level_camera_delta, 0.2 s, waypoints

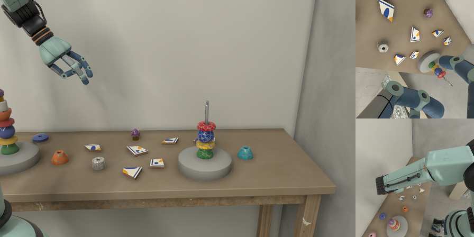R -301 251 944, 56 83 5, 82 -56 10, 68, tips 0 29 102, 43 24 147, -42 25 147. Base. Camera 514, 0 37 93, 100 -1 0

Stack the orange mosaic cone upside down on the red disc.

R500500501500500500499i501501500m500500500 B502513500
